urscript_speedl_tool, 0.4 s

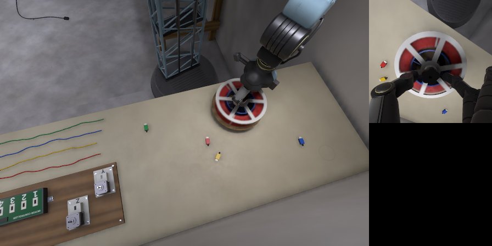R 246 597 343, 0 100 -1, 74 1 68, 58, tips 0 -41 176, 30 125 157, 0 40 178, -30 122 159. Base. Camera 726, 2 94 35, 100 -2 0

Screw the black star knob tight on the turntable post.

speedl(in_tool([0.001, 0.001, 0.000, 0.00, 0.02, -1.66]), a=5)
rq_move(157)
set_thumb([0.000, 0.000, 0.000])
set_index([0.000, 0.000, 0.000])
set_middle([0.000, 0.000, 0.000])
set_ring([0.000, 0.000, 0.000])
set_base([0.000, 0.000, 0.000])
